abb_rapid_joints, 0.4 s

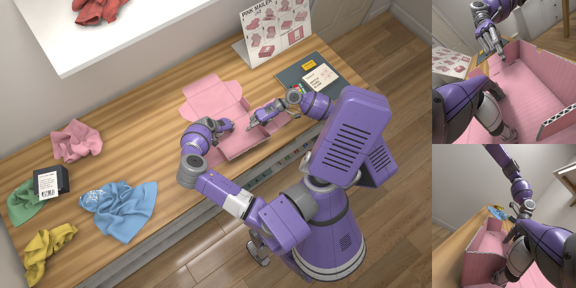R joints 52 46 -35 102 103 -57 -60, 454 -89 890, 7 42 -90, 15 89 43, 49, tips 15 3 124, 15 89 125, 6 44 74, -10 40 66. L joints 116 26 -123 78 -40 34 111, 525 36 837, 0 0 -100, -4 100 0, 70, tips 15 -4 125, 21 -89 125, 4 -90 125, -13 -90 122. Torso joints 432. Base. Camera 31 455 2212, 32 -24 -92, -57 -82 2
T_ROB_R: MoveAbsJ [52.3,46.2,-35.4,102.4,102.8,-57.2,-60.0], vmax, fine, tool0;
T_ROB_R: g_MoveTo 48.8;
T_ROB_R: Set_thumb [14.8,2.6,123.7];
T_ROB_R: Set_index [15.1,89.3,125.5];
T_ROB_R: Set_middle [6.2,43.6,74.3];
T_ROB_R: Set_ring [-10.1,40.3,65.9];
T_ROB_L: MoveAbsJ [116.1,26.2,-123.4,78.0,-40.2,34.2,111.0], vmax, fine, tool0;
T_ROB_L: g_MoveTo 70.4;
T_ROB_L: Set_thumb [15.1,-3.9,124.7];
T_ROB_L: Set_index [20.8,-89.2,125.2];
T_ROB_L: Set_middle [4.0,-89.6,124.9];
T_ROB_L: Set_ring [-13.0,-89.5,121.8];
Set_torso [432.5];
Set_base [0.0,0.0,0.0];

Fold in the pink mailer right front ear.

T_ROB_R: MoveAbsJ [53.8,40.8,-39.9,103.1,99.6,-59.4,-60.6], vmax, fine, tool0;
T_ROB_R: g_MoveTo 45.2;
T_ROB_R: Set_thumb [13.9,6.5,124.7];
T_ROB_R: Set_index [15.1,89.5,125.5];
T_ROB_R: Set_middle [6.2,43.5,75.1];
T_ROB_R: Set_ring [-10.1,39.6,65.9];
T_ROB_L: MoveAbsJ [114.4,25.8,-123.1,76.5,-40.1,34.7,109.8], vmax, fine, tool0;
T_ROB_L: g_MoveTo 55.5;
T_ROB_L: Set_thumb [11.9,-9.1,124.3];
T_ROB_L: Set_index [20.7,-89.0,125.2];
T_ROB_L: Set_middle [3.9,-92.3,126.7];
T_ROB_L: Set_ring [-13.1,-89.3,121.8];
Set_base [0.1,0.0,0.0];
